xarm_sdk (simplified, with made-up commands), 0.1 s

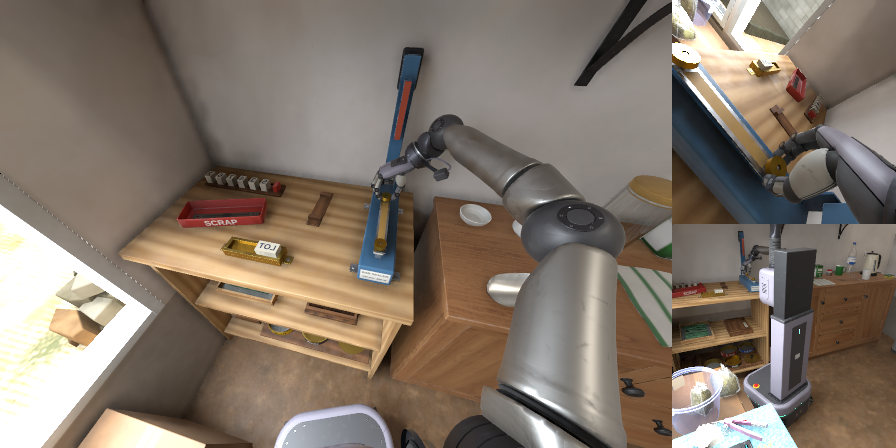R 590 -207 897, -1 0 -100, 30 95 0, 21, tips 13 22 104, 20 56 105, 5 56 104, -8 34 50. Base. Head -7 46. Camera 131 -12 1282, 69 -8 -72, -12 -99 0
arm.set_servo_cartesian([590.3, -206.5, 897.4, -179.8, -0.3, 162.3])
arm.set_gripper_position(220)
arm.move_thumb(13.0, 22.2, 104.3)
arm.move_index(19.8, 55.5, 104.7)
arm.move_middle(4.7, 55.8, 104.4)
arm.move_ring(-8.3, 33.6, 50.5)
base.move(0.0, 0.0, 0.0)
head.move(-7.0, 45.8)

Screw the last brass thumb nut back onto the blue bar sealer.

arm.set_servo_cartesian([590.3, -206.0, 898.5, -179.8, -0.2, 130.7])
arm.set_gripper_position(63)
arm.move_thumb(14.1, 38.4, 98.9)
arm.move_index(18.7, 48.1, 102.7)
arm.move_middle(4.8, 49.8, 102.3)
arm.move_ring(-8.3, 33.6, 49.4)
base.move(-0.1, 0.0, 0.0)
head.move(-7.1, 45.8)
